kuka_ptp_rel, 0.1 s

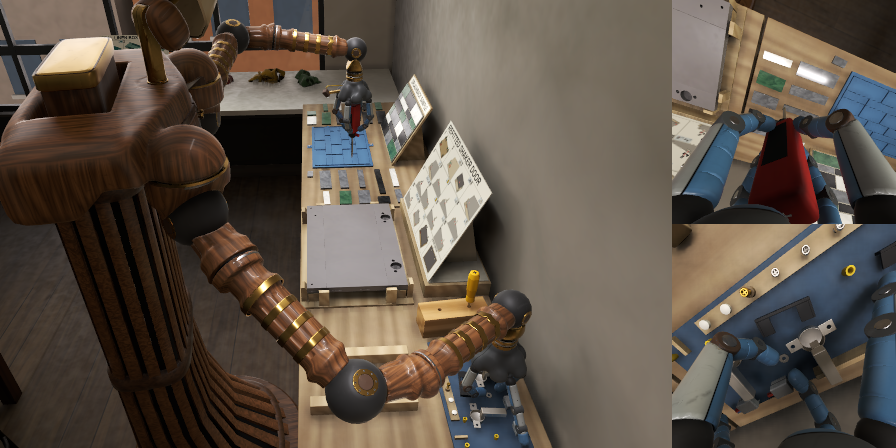R joints 58 63 -88 85 63 -89 24, 716 -398 22, 0 0 -100, 100 6 0, 24, tips 0 -22 163, 145 0 159, 0 21 163, -146 0 158. L joints 79 103 -100 89 103 -81 -26, 618 644 282, -1 0 -100, -83 56 1, 38, tips 0 30 178, 30 0 178, 0 -28 177, -28 0 177. Torso joints 401. Base. Camera 181 -1121 1097, 17 80 -57, 98 -21 -1

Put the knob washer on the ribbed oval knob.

R: PTP_REL {A1 -0.02, A2 0.25, A3 -0.74, A4 -0.32, A5 0.32, A6 0.78, A7 0.07}
R: GRIP(23.9)
L: GRIP(23.7)
